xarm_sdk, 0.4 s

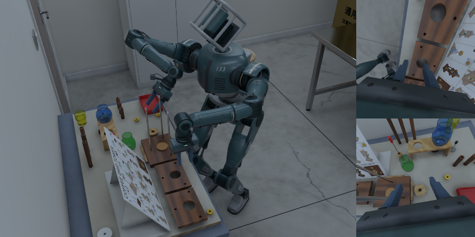R 428 -132 189, 63 -25 -74, -38 -93 0, 70. L 587 226 160, 0 0 -100, 87 -49 0, 39. Base. Camera 1401 987 1252, -57 -55 -61, -67 74 -5
right.set_servo_cartesian([427.8, -132.0, 189.1, -179.8, -42.6, -22.3])
right.set_gripper_position(539)
left.set_servo_cartesian([586.6, 225.9, 160.2, -179.9, -0.1, 60.7])
left.set_gripper_position(300)
base.move(0.0, 0.0, 0.0)

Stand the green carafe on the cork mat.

right.set_servo_cartesian([475.6, -140.4, 167.5, -180.0, -48.3, -6.2])
left.set_servo_cartesian([586.7, 225.8, 160.5, -179.8, -0.1, 60.7])
base.move(0.0, 0.2, 0.0)
